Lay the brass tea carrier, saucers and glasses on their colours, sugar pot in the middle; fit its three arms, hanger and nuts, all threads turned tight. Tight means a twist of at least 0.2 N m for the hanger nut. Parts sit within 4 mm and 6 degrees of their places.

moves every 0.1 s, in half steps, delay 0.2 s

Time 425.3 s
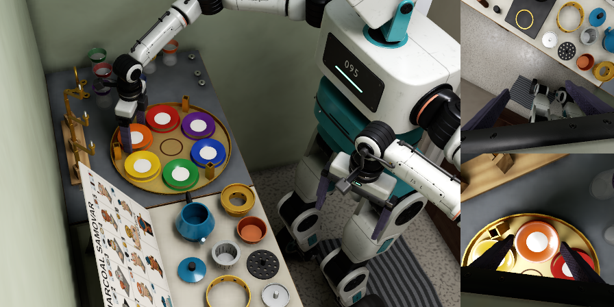C550 R445833545500600500521500598107e495740594 L579775438500600500416500554128e638719394

R499454501
R500438506500500500465
R498434523e505466527
R498438545
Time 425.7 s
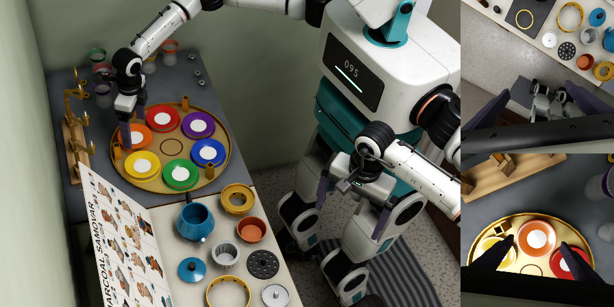C550 R444826545500600500521500598107e496738595 L579775438500600500416500554128e638719394

R496452574
R496464592
R493476601
R493484603
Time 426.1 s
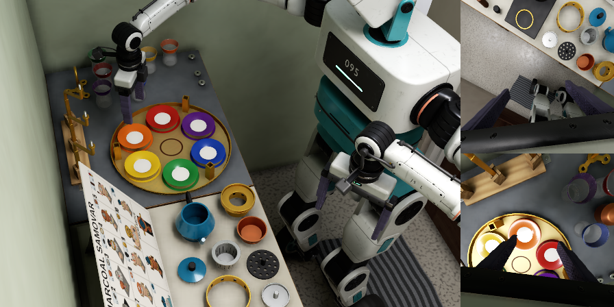C550 R444814557500600500521500598081e498732604 L579775438500600500416500554128e638719394

R493492603
R494498596
R498500572
R498500545
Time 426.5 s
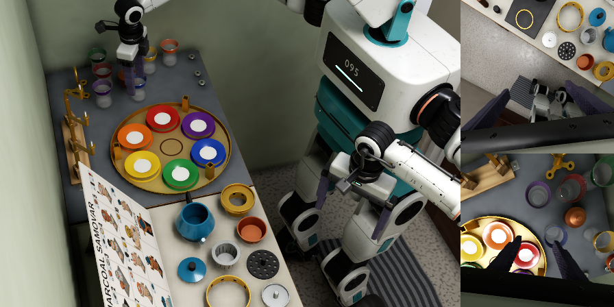C550 R443811580500600500521500598072e506731617 L579775438500600500416500554128e638719394

R498498520
R499500507
R500500500
hold
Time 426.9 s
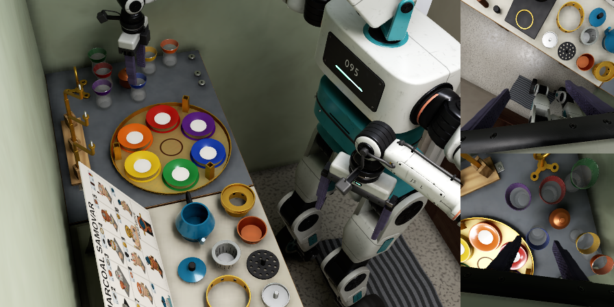C550 R443811588500600500521500598072e509731622 L579775438500600500416500554128e638719394

R500502500
R499508499
R500518500
R499530501
R499534501
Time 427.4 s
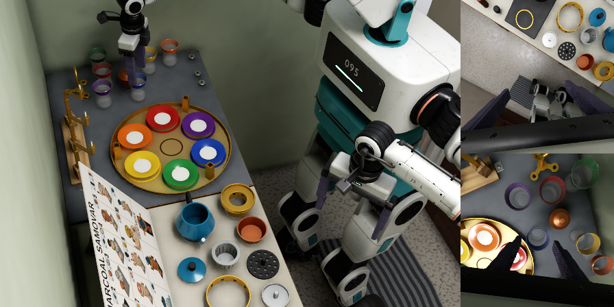C550 R443812588500600500521500598072e509731622 L579775438500600500416500554128e638719394

R500530500
R500520500
R500510500
hold
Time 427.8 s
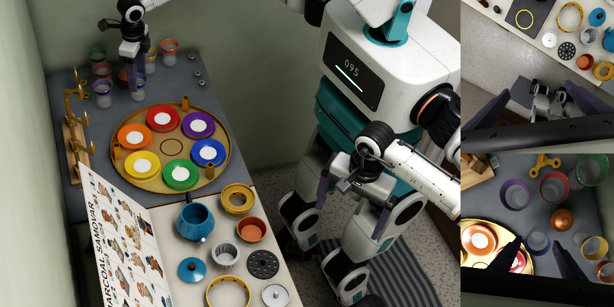C550 R443819588500600500521500598072e508733621 L579775438500600500416500554128e638719394

hold
R500500500500500500480
hold
hold
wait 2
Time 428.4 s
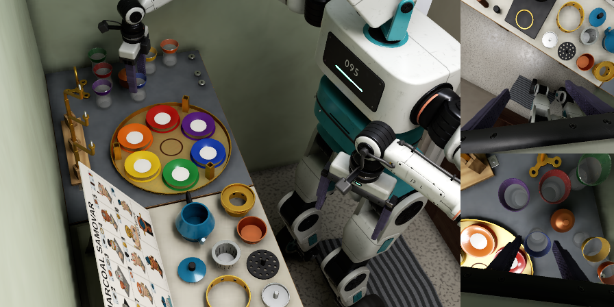C550 R443819588500600500521500598072e508733620 L579775438500600500416500554128e638719394

hold
hold
hold
R500500500500500500493
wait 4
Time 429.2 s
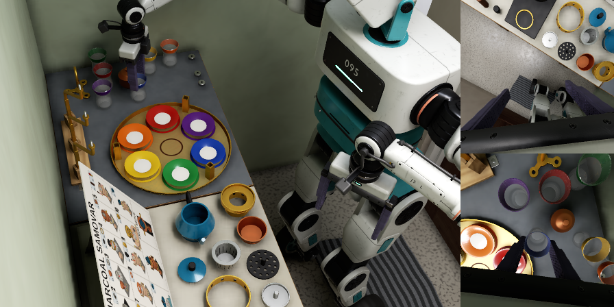C550 R443819588500600500521500598053e508733620 L579775438500600500416500554128e638719394

hold
R501490499e499490501
R504478496
R515462484
R530456471
R545468458
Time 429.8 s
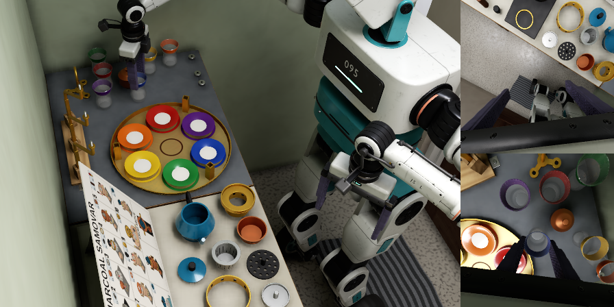C550 R443817588500600500521500598053e508732621 L579775438500600500416500554128e638719394

R557484449
R562494443
R561498442
R562500443
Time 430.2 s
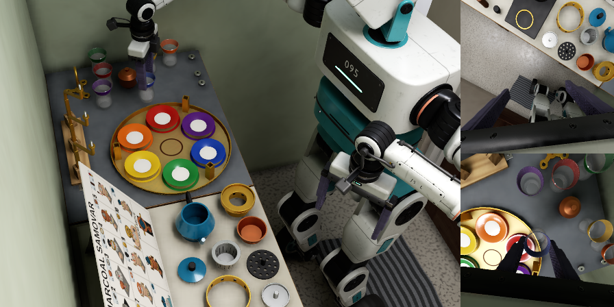C550 R452811579500600500521500598053e511730624 L579775438500600500416500554128e638719394

R562500443
R562500443
R561500442e487494488
R561500442
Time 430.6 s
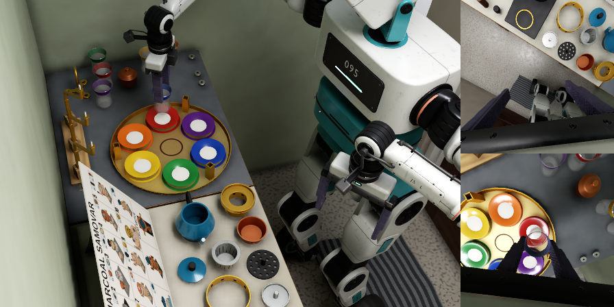C550 R465810566500600500521500598053e511731624 L579775438500600500416500554128e638719394

R561500442
R562500443
R562500443
R561500442
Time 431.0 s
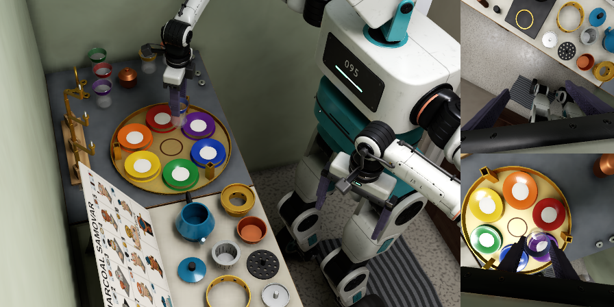C550 R478810553500600500521500598053e508730621 L579775438500600500416500554128e638719394

R561500442e475496463
R556504446
R550506453
R534510469
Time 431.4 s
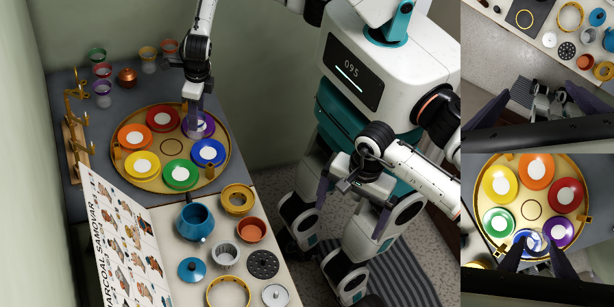C550 R492811540500600500521500598053e503730613 L579775438500600500416500554128e638719394

R518510484
R507506493
hold
hold
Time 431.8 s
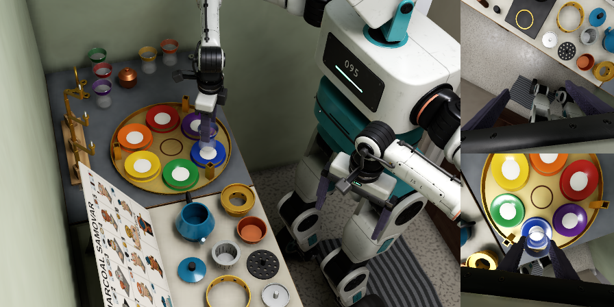C550 R499812533500600500521500598053e500731607 L579775438500600500416500554128e638719394

hold
R499504501
R500508500
R500512500
R500514500
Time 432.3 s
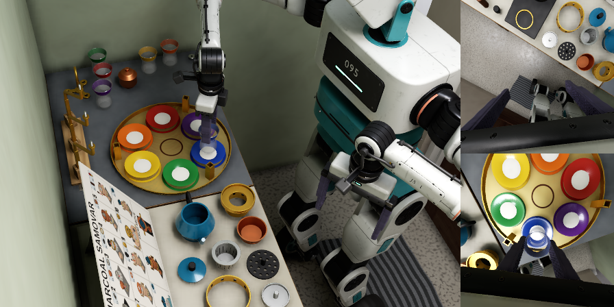C550 R499813533500600500521500598053e499731607 L579775438500600500416500554128e638719394

R500512500
R499508499500500500517
R500504500
R500502500
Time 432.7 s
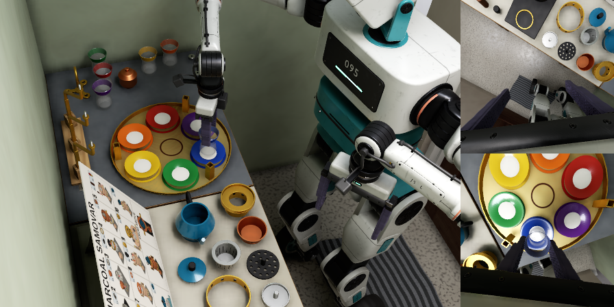C550 R499816533500600500521500598053e499733606 L579775438500600500416500554128e638719394

hold
hold
hold
R500490500
R499478501
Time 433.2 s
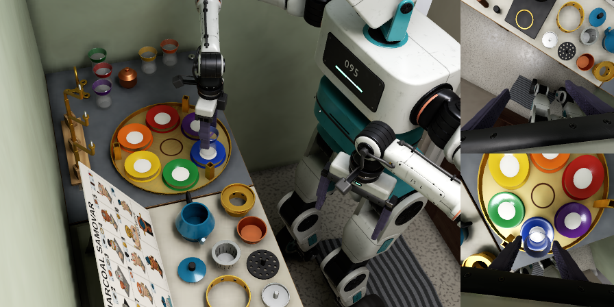C550 R499816533500600500521500598070e499733606 L579775438500600500416500554128e638719394

R489464506501502501500
R472460515500506503500
R444472530502510504500
R419488542503514506500
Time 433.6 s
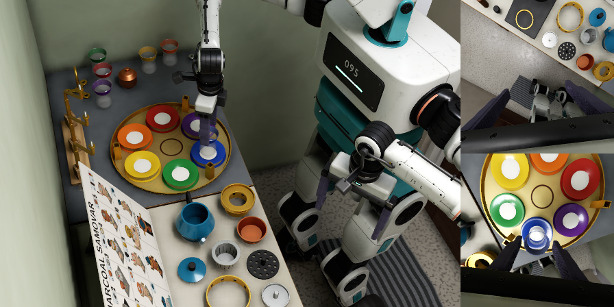C550 R498812533500600500522500598070e500731607 L579775438500600500416500554128e638719394

R407500549503518506500e511494524
R401504552503518506503e510494518
R400504554504518507500e507496513
R400504554503518508500
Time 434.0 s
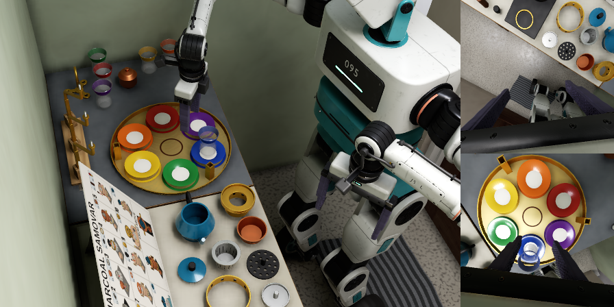C550 R483808542497600502532499595070e503730613 L579775438500600500416500554128e638719394

R400504554503518508500
R400504554504518507500
R398502552504518507500
R398504552503518508500
